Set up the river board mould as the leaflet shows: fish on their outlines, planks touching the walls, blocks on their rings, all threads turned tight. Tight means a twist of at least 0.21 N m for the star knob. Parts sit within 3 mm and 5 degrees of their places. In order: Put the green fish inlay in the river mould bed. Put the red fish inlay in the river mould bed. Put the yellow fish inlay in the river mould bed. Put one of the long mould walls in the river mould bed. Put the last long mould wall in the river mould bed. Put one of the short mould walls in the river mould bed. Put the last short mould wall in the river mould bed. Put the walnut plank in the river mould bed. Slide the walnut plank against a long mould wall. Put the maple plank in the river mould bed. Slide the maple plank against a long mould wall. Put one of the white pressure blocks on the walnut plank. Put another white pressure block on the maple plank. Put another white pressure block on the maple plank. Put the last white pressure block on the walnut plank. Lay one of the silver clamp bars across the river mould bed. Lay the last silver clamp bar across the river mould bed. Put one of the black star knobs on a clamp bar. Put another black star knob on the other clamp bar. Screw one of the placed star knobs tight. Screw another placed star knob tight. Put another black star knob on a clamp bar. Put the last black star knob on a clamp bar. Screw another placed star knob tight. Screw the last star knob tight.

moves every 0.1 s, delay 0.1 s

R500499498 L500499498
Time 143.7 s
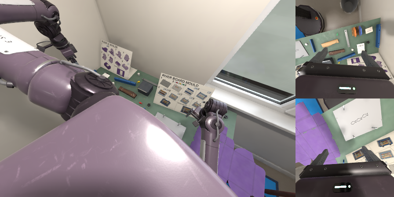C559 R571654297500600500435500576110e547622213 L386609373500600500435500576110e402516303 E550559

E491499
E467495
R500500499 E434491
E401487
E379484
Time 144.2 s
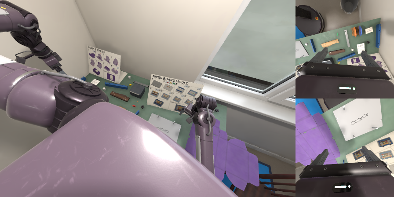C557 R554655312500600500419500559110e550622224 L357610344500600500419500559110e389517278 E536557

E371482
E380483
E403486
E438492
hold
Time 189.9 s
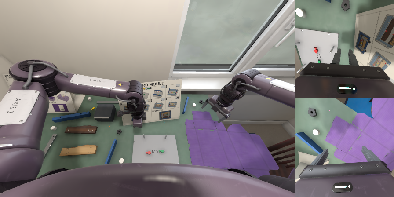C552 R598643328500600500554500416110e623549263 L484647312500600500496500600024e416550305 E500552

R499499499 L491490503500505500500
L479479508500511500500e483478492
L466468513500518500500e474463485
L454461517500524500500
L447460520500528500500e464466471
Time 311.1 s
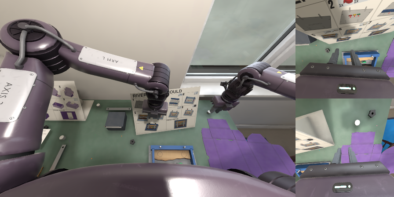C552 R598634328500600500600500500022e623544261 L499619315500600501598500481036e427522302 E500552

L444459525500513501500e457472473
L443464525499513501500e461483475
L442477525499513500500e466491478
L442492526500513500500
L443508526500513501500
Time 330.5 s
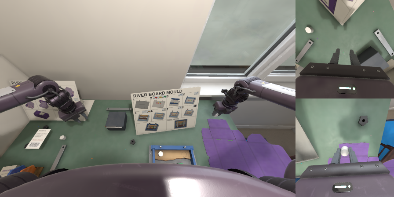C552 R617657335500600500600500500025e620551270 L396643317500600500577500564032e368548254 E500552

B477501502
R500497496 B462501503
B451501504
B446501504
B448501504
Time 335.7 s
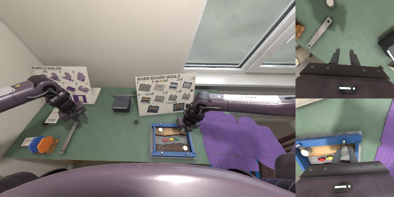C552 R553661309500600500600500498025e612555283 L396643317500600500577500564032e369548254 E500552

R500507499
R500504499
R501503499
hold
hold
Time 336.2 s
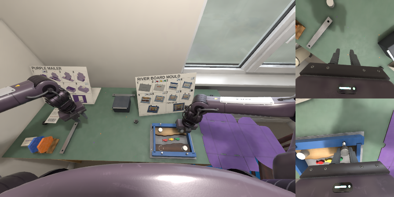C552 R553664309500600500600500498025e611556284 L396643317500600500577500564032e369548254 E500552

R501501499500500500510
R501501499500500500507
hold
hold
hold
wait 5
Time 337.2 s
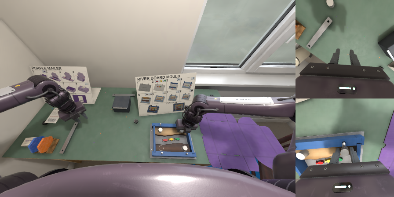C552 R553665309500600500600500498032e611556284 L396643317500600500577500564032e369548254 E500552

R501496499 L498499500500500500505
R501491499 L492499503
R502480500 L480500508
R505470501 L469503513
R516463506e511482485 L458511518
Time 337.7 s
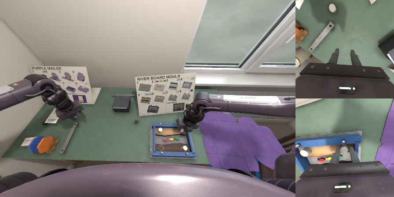C552 R554656309500600501600500498032e614553281 L388644321500600500577500564037e369548254 E500552

R528463510 L450520522
R539471515 L450529522
R548481518 L454533520e512514531
R553490520 L463529517e513519527
R553496520 L473523511
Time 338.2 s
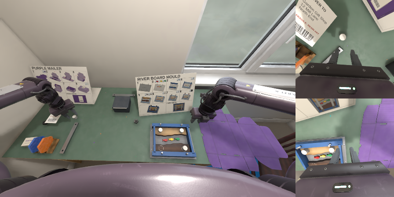C552 R576643318500600500600500498032e622548266 L363659332501600500577500564037e374553268 E500552

R550499519 L485514506
R546500517 L493506502
R536500513 L498501500
R526499508 L500500499
R515499505
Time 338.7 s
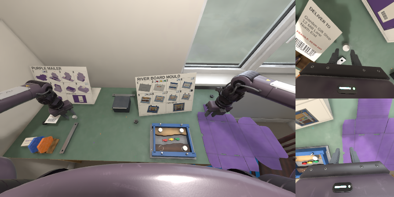C552 R597643327499600500600501498032e624549262 L358663334500600500577500564037e376555271 E500552

R507499502
hold
hold
R500500499
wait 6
L501504502
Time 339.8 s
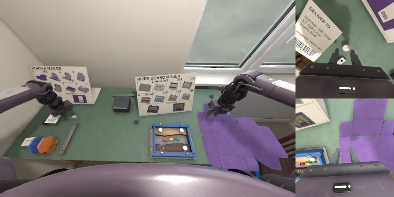C552 R599643328500600500600500498032e624549262 L358663334500600500577500564037e376555271 E500552

L502511505
L502517503
L501519500
L500513499
L500505499
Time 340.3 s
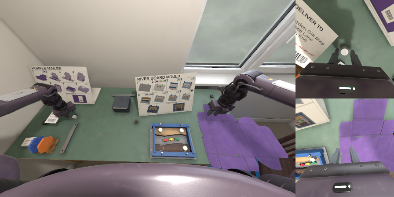C552 R599643327500600500600500498032e624549262 L358671335500600500577500564037e379560275 E500552

L500501499
hold
L501499499
L501499499500500500483
hold
hold
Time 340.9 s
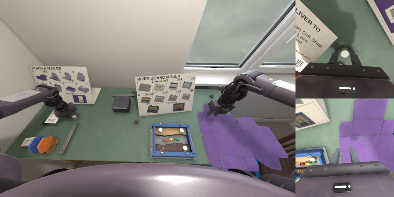C552 R599643328500600500600500498032e624549262 L358672336500600500577500564037e379560276 E500552

hold
hold
hold
hold
L500499499500500500495
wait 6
L501495499
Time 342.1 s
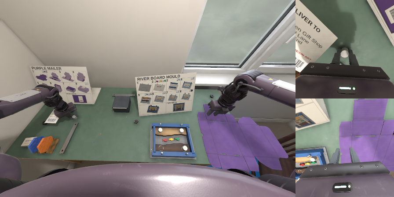C552 R599643328500600500600500498032e624549262 L358672336500600500577500564025e379560276 E500552

L502489498
L506477496500501500500
L513467494500502500500
L528464490500503500500
L542469485500505500500
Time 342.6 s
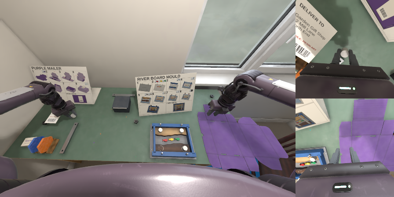C552 R599643327500600500600500498032e624549262 L363661334500600501578500563025e374553268 E500552

L552480481499507500500
L556491480499507500500e496495491
L558498480499507500500e498497498
Re498496504 L558500480500508499500e501499501
L558500479500508499500e502499505
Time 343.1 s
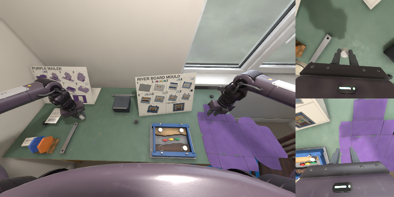C552 R599643328500600500600500498032e624548263 L392654325499600500586501552025e371551262 E500552

L557499479500507499500
L557499479500507500500
L558499480500508500500
L558500480499508500500
L557500479499507499500e519500534
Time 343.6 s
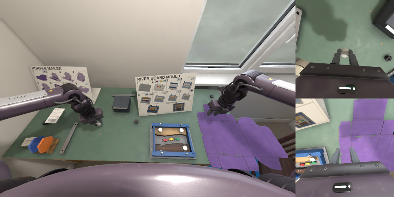C552 R599643328500600500600500498032e624548263 L424654314499600500592500539025e376552272 E500552

L557500479500507499500
L557499480501508500500
L557499479500508500500
L557500479500507499500
L557500480500507499500e547507537
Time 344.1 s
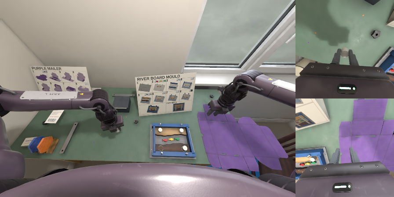C552 R599643328500600500600500498032e624548263 L455654303500600500597500525025e392554292 E500552

L556499479500508500500e554507535
L557499479500508500500e558507531
L557500479500507499500e562500526
L556499480500507499500e566496519
L556499480500508500500e565499513
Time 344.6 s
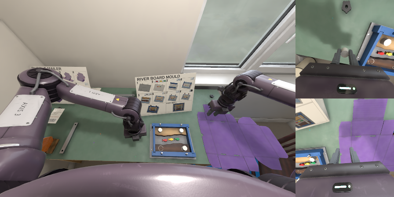C552 R599643328500600500600500498032e623547262 L487654292500600500599500511025e425555308 E500552

L554499480500507500500e561504506
L549500481500507499500e558497500
L540502485500506499500e548493497
L528505489500504499500
L516507493
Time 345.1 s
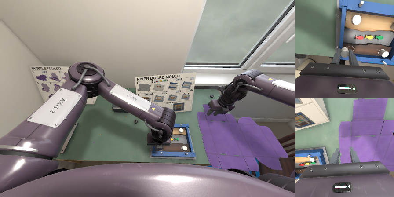C552 R598643328500600500600500498032e623548263 L513655284500600500600500499025e453555309 E500552

L507506497500501500500
L502503499
hold
L499500499
hold
hold
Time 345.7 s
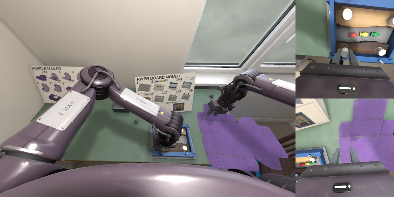C552 R598643328500600500600500498032e623548263 L517657283500600500600500498025e455557308 E500552

hold
L498499499
hold
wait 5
L499504499
L499509499
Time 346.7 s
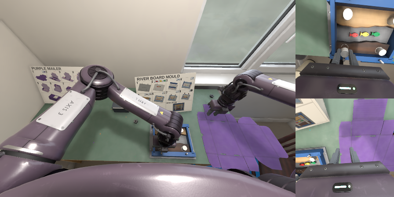C552 R598643328500600500600500498032e623548263 L516658283500600500600500498025e455557308 E500552

L499512499
L499512499501500499500
L499510499
L499508499
L499505499
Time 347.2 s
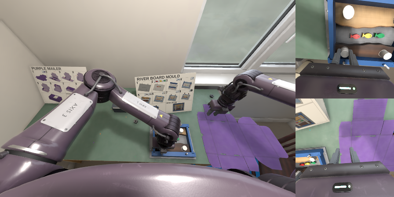C552 R598643328500600500600500498032e623548263 L516664283500600501600500498025e456560308 E500552

L499502499
L499501499
hold
hold
L499501499500500500510
L499501499500500500507
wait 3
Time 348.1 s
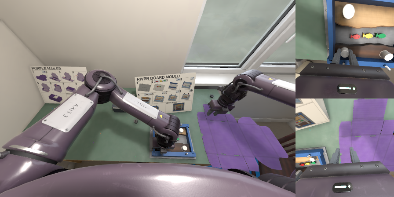C552 R598643328500600500600500498032e623548263 L516664283500600500600500498034e456561308 E500552

hold
hold
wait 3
L499494499
L498488499500500500503
L496481499
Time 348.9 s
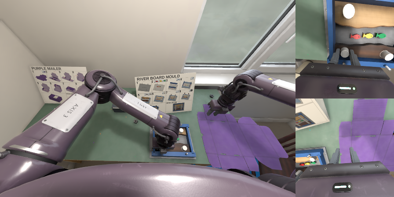C552 R598643328500600500600500498032e623548263 L516663283500600501600500498032e455560308 E500552

L491477500
L477483503
L462492505
L449498507
L442500509e445489500
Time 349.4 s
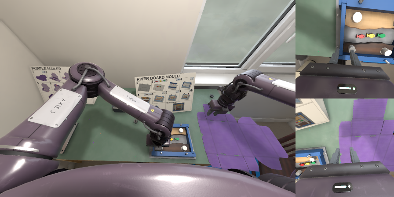C552 R598643328500600500600500498032e623548263 L504655284500600501600500498035e439554310 E500552

L439500509e441487494
L440499508e440487488
L439500508
L438500509
L439500509e432498462
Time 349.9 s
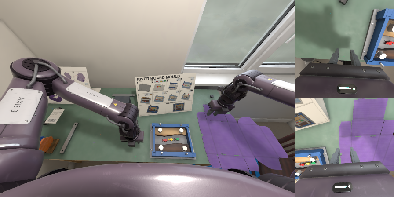C552 R599643328500600500600500498032e623548262 L471656289500600500600500498035e405548301 E500552

L440500509e433508452
L439500508e438512443
L437500509e446511437
L437501509
L438500509
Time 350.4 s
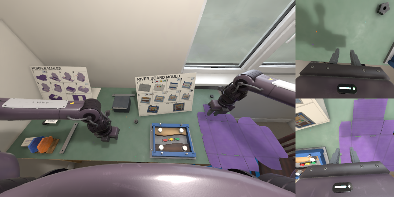C552 R599643328500600500600500498032e624548263 L438656295501600500600499498035e374552269 E500552

L439500509500499500500
L439500509
L439500509
L440499509
L440499509
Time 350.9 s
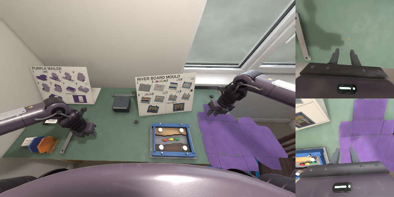C552 R599643328500600500600500498032e624548263 L404656300501600500600499499035e367553243 E500552

L440501509
L442507508
L447513508
L457519506
L469521505
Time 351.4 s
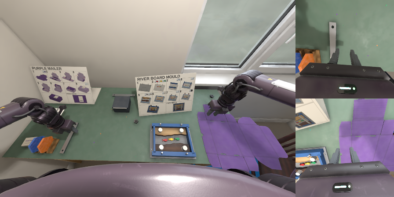C552 R599643328500600500600500498032e624548263 L373660305501600500600499499035e366554241 E500552

L482515502
L491508500
hold
hold
hold
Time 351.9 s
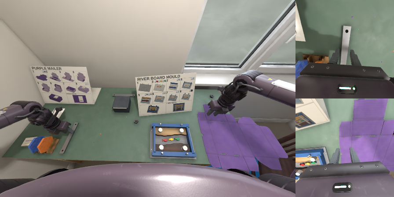C552 R599643328500600500600500498032e624548263 L366666306501600500600499498035e367554244 E500552

hold
hold
hold
L502499499
hold
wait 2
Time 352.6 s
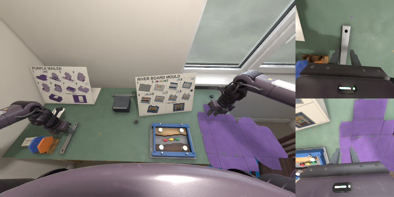C552 R599643328500600500600500498032e624548263 L366666306501600500600499499035e367554244 E500552

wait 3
L500504498500500501500
L499509497500501501500
L499513498
L500514499
L501510500
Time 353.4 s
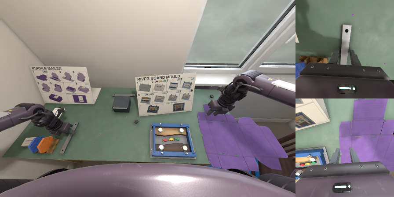C552 R599643328500600500600500498032e624548263 L366672305500600500600500498035e367555247 E500552

L500505500
hold
hold
L501499499500500500475
hold
hold
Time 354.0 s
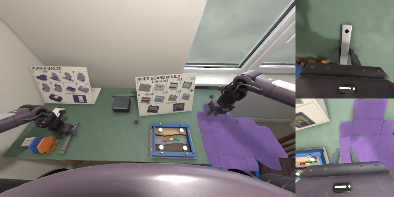C552 R599643328500600500600500498032e624548263 L366673305500600500600500498035e367556248 E500552

hold
hold
L500499499
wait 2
L500495499
L501489499
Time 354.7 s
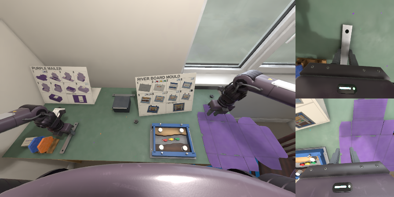C552 R599643328500600500600500498032e624548263 L366673305500600500600500498023e367555247 E500552

L506477499
L514466499
L529460498
L544460497500500500500
L554468498
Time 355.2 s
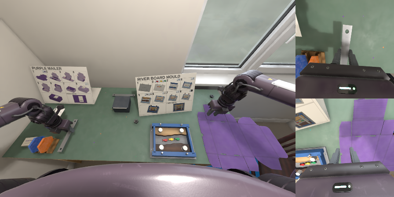C552 R599643328500600500600500498032e624548263 L378655305500600501600500498023e366554239 E500552

L559478498
L561489498
L560497497
L560499497
L560499496e511498544
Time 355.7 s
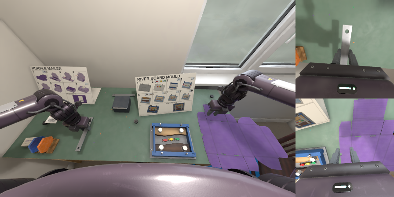C552 R599643328500600500600500498032e624548263 L411650304499600500600501498023e368553251 E500552

L561499496e516496550
L560499497e521498552
L560499497
L560499497
L560500497
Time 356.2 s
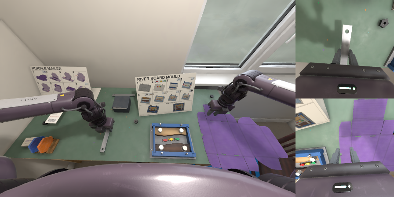C552 R599643328500600500600500498032e624548263 L444650303499600500600501498023e380554279 E500552

L560499497e547499551
L559499497e553494547
L559499497e556499540
L560499497e559499534
L560499496e563495528
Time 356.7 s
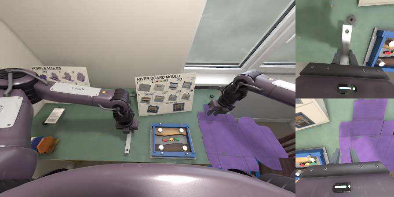C552 R599643327500600500600500498032e623548262 L477649302499600500600501498023e409552303 E500552

L559499497e563497520
L558499497e558503513
L556499497e557504508
L551499497e554495502
L541502497e544495500
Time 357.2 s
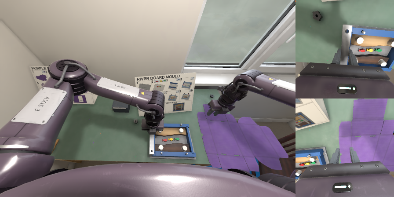C552 R599643327500600500600500498032e623548262 L508650301499600500600501498023e442551310 E500552

L529505498e532500498
L516507499e520506499
L507505500
L501503499
hold
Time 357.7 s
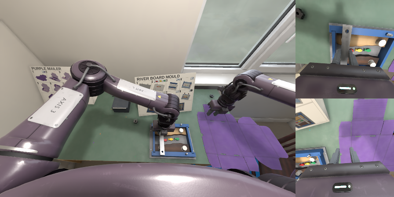C552 R598643328500600500600500498032e623548262 L517653301500600500600500498023e451553309 E500552

hold
hold
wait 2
L498499499
L497499499
hold
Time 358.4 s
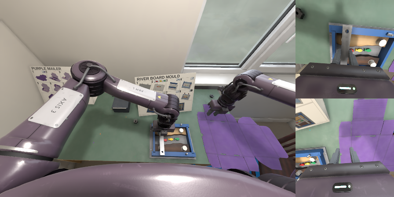C552 R598643328500600500600500498032e623548262 L517653301500600500600500498023e451553309 E500552

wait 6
L499500498500499500500
L499502498
L499503499
L499503499
L499503499
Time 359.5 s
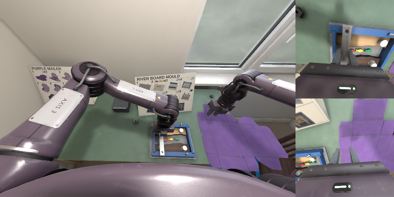C552 R598643328500600500600500498032e623548262 L517655301500600500600500499023e451554309 E500552

L499502499
hold
hold
hold
L499506499
L499512499
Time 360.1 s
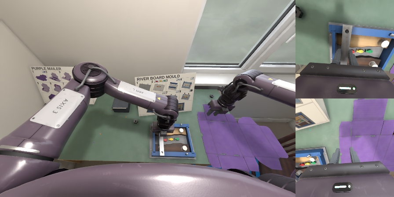C552 R598643328500600500600500498032e623548262 L517656301500600500600500499023e451555309 E500552

L499510499
L499505499
hold
hold
L499500499500500500510
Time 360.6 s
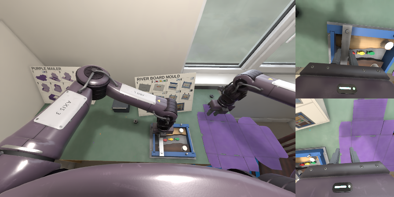C552 R598643328500600500600500498032e623548263 L517660301500600500600500499023e452557309 E500552

L499500499500500500509
hold
hold
hold
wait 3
L499494499
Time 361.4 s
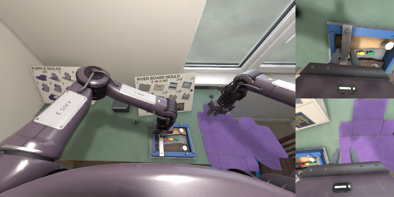C552 R598643328500600500600500498032e623548263 L517660301500600500600500499032e452557309 E500552

L499488499
L499477500
L499470499
L499474499
L499484499
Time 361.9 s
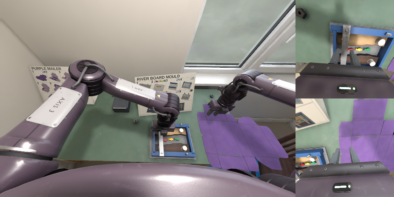C552 R598643328500600500600500498032e623548263 L517649301500600500600500499032e450551309 E500552

L499493499
hold
hold
B503498500
B511491500
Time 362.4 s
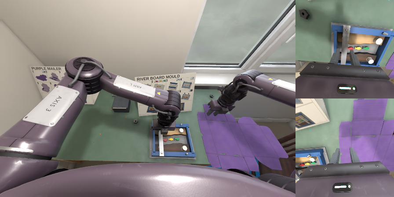C552 R599643328500600501600500498032e623548263 L517647301500600500600500499032e450550310 E500552

B522481500
B532472499
L503501503 B539466499
B542463499
B541464499
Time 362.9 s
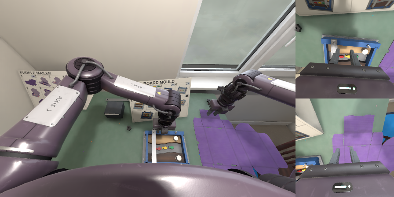C552 R599643328500600500600500498032e623548263 L517647301500600500600500499032e450550309 E500552

B536469499
B528476500
B518485500
hold
hold
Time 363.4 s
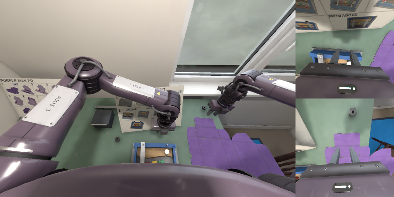C553 R597643326500600500600500498032e622547260 L516647300499600500600501499032e448550308 E500552

hold
hold
hold
hold
hold
